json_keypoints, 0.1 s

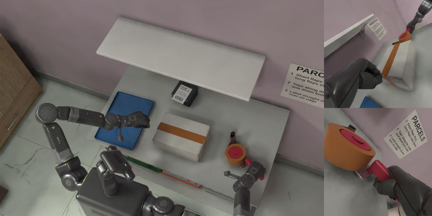R 474 -561 14, 26 -22 -94, 94 -17 30, 0, tips 28 65 108, 22 47 81, 11 31 75, -8 27 74, -18 28 72. L 465 47 172, 22 -26 -94, -61 71 -34, 0, tips 15 -44 124, 21 -55 125, 4 -50 125, -13 -51 122, -28 -53 110. Base. Camera -232 -532 1856, 42 28 -86, 37 -92 -11
{"right": {"points": [443.3, -534.5, 127.2, 464.8, -559.3, 11.3, 483.6, -562.6, 17.2], "thumb": [28.2, 64.5, 108.4], "index": [21.9, 47.5, 81.0], "middle": [11.0, 31.3, 75.0], "ring": [-7.8, 27.4, 73.7], "little": [-18.1, 27.8, 72.5]}, "left": {"points": [438.7, 78.0, 284.9, 459.0, 54.0, 168.7, 471.3, 39.8, 175.5], "thumb": [15.4, -44.4, 124.3], "index": [21.2, -54.9, 125.4], "middle": [3.6, -50.2, 125.0], "ring": [-12.6, -50.7, 121.7], "little": [-28.0, -52.6, 109.7]}, "base": [0.0, 0.0, 0.000]}

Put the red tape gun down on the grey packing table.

{"right": {"points": [444.7, -533.7, 130.4, 464.7, -558.9, 14.3, 483.6, -562.2, 20.0], "thumb": [28.7, 74.1, 101.4], "index": [21.9, 45.0, 78.5], "middle": [12.5, 30.3, 71.0], "ring": [-7.8, 27.4, 72.2], "little": [-16.7, 27.8, 70.5]}, "left": {"points": [438.6, 78.1, 285.1, 458.9, 54.2, 168.9, 471.2, 39.9, 175.7], "thumb": [15.5, -47.5, 122.6], "index": [20.9, -51.8, 124.3], "middle": [3.8, -49.2, 124.4], "ring": [-12.6, -51.4, 121.7]}}
